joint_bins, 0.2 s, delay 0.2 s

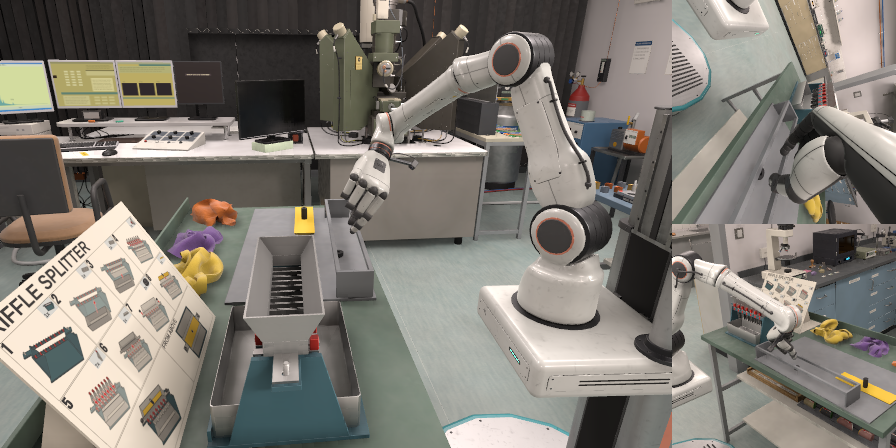R joints 56 21 100 10 101 158, 464 -307 108, 49 1 -87, 0 100 1, 21, tips 21 37 177, 21 97 178, 9 61 105, -14 57 93, -31 55 84. Torso joints 436. Base. Camera 562 785 509, -4 -94 -35, -100 4 1

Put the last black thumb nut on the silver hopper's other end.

128 128 128 128 128 128 40 128 128 128 128 128 128 128 128 128 128 128 128 128 128 128 128 128 128 128
